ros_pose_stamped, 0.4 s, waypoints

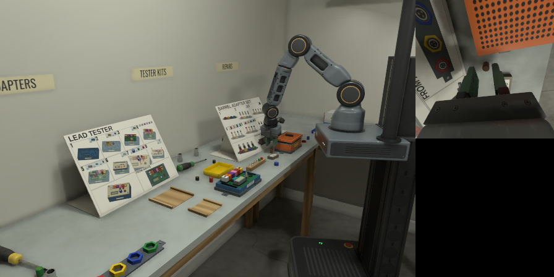R 389 -141 57, -10 -19 -98, -89 46 0, 30. Base. Camera 479 1469 540, 15 -95 -28, -99 -16 -1
pose: {position: {x: 0.3892, y: -0.1413, z: 0.0570}, orientation: {x: 0.519, y: -0.848, z: 0.056, w: 0.090}}
gripper: {position: 0.0296}
base: {forward: 0.0000, left: 0.0000, turn_left: 0.000}

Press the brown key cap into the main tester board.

pose: {position: {x: 0.3887, y: -0.1394, z: 0.0361}, orientation: {x: 0.518, y: -0.848, z: 0.056, w: 0.090}}
